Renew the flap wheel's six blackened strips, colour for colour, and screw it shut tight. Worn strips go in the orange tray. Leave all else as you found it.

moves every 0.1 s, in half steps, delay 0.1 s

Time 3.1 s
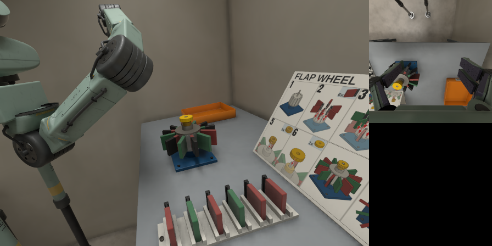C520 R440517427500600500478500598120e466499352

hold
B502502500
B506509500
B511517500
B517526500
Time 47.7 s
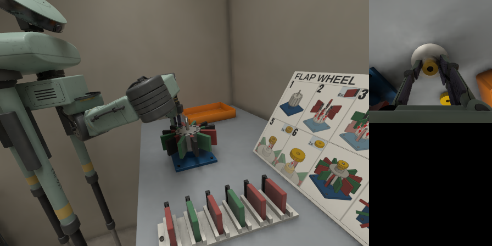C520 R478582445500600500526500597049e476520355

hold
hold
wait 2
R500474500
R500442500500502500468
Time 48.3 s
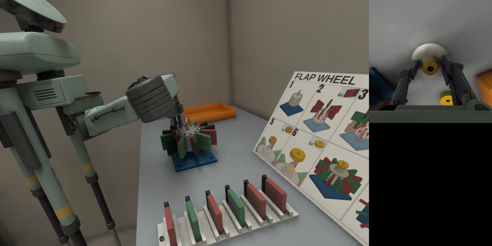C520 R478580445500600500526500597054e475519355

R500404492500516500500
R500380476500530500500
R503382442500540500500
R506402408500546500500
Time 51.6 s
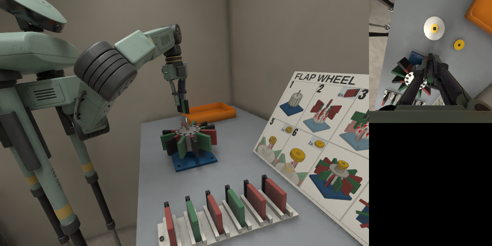C520 R492539433499600499581501559011e463501351

R568506629502520498500e586506617
R568508627502520498500e566500619
R568508627500520496500
R566506625500520496500
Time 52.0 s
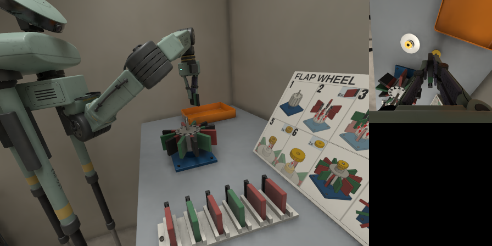C520 R506540460498600499589502546011e478501377

R568508625502520496500
R570510629502522496500
R568522629502524496500
R564538621502522498500
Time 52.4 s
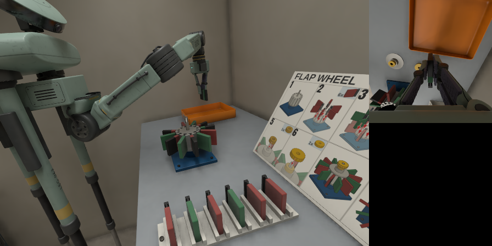C520 R520542486499600499595501532011e484503407

R552562597502520498500
R541580573500516496500
R525572540500510496500
R512552514
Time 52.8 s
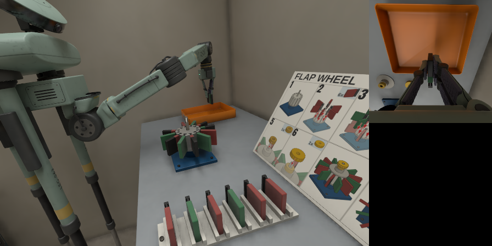C520 R528556502499600499598501521011e485511425

R504528502
hold
R500502500
hold
hold
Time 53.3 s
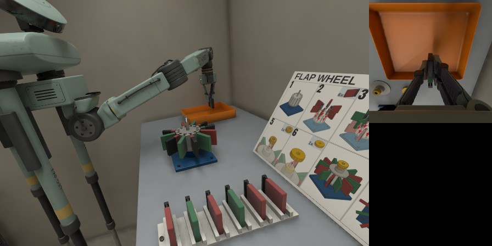C520 R528559503500600500598500521011e486513424

hold
R500498512
R498496530
R495494558
R495494578
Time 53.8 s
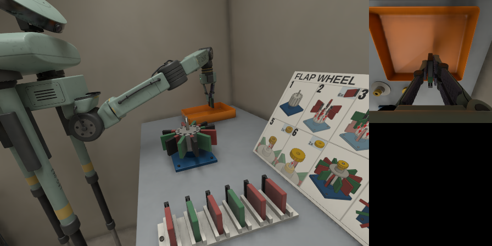C520 R528559507499600500598501521011e484514432

R495498576
R495510560
R499536532
R500560514
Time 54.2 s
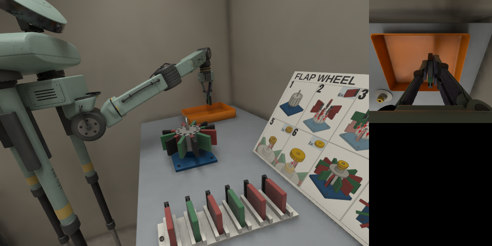C520 R527560521499600500598501521011e478518448

R500568502
R500558500
R500540500
R500528500500500500512
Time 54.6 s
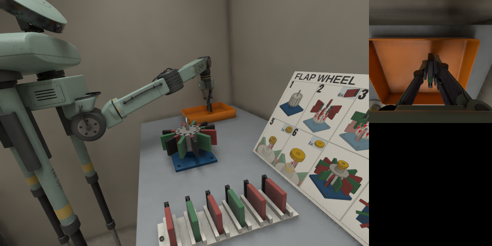C520 R527572521500600500598500521011e481523444

R500514500
hold
hold
hold
